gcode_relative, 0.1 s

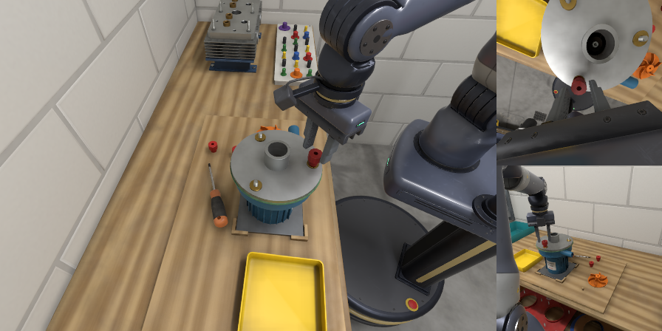R 328 349 233, 1 0 -100, 92 -39 1, 36. Base. Camera 262 693 596, 33 -52 -78, -85 -53 0

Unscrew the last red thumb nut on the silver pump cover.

G91 G1 X-0.7 Y0.0 Z-7.5 A0.0 B0.0 C0.0 S0.0
